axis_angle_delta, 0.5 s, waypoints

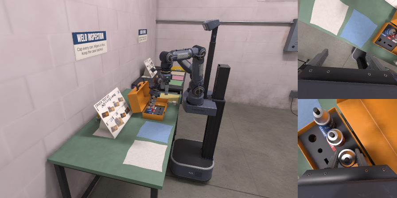R 471 159 101, 19 36 -91, 88 -47 0, 44. L 296 570 402, 0 0 -100, 36 -93 0, 110. Base. Camera 148 1643 804, 21 -89 -40, -97 -24 2

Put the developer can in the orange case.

right position: 0.0 0.0 -1.6; gripper: 3.9
left position: 0.0 0.0 0.0
